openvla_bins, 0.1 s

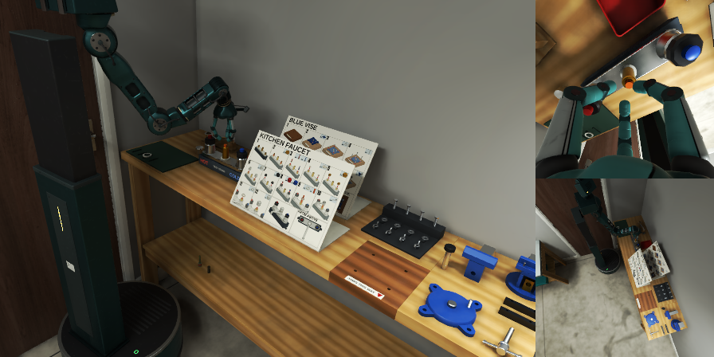R -183 -179 1723, -4 89 45, -27 43 -86, 30, tips 0 -24 153, 20 11 153, -20 11 152. Base. Camera 791, 5 -89 -45

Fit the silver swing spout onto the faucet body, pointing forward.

123 117 135 129 117 121 92 128 127 128 129 128 128 127 128 128 128 128 128
